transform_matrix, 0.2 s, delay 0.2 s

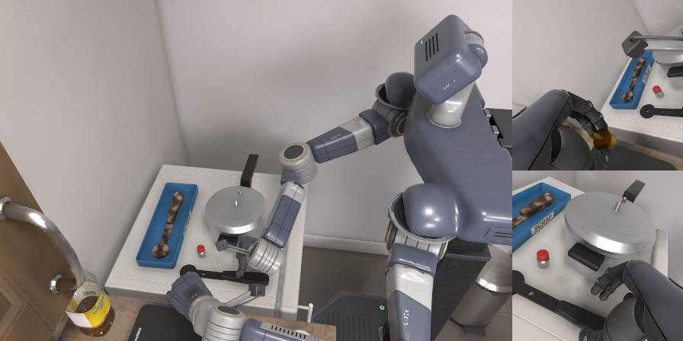R 473 126 938, 33 7 -94, 6 -100 -6, 46, tips 15 16 125, 23 77 126, 6 77 125, -10 40 66, -21 40 59. L 539 314 1070, 22 -22 -95, -68 67 -31, 20, tips 15 -29 124, 24 -65 125, 6 -62 125, -10 -42 56, -22 -42 51. Base. Camera 312 736 1894, 13 -72 -68, -99 -15 -2
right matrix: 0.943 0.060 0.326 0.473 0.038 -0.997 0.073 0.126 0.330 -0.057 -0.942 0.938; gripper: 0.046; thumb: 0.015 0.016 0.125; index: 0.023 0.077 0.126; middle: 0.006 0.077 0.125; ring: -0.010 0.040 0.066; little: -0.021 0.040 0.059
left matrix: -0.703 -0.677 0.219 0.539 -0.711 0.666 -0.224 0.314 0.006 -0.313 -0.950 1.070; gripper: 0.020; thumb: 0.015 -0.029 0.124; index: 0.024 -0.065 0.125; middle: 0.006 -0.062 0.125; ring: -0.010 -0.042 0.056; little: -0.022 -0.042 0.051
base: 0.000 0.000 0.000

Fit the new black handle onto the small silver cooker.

right matrix: 0.944 0.025 0.329 0.471 0.002 -0.998 0.069 0.127 0.330 -0.064 -0.942 0.913; thumb: 0.014 0.015 0.125; index: 0.023 0.078 0.125; middle: 0.006 0.078 0.125; little: -0.022 0.040 0.058
left matrix: -0.703 -0.677 0.219 0.539 -0.711 0.667 -0.224 0.313 0.006 -0.313 -0.950 1.071; gripper: 0.005; thumb: 0.017 -0.045 0.119; index: 0.022 -0.055 0.123; middle: 0.006 -0.057 0.122; ring: -0.010 -0.043 0.056; little: -0.021 -0.041 0.052
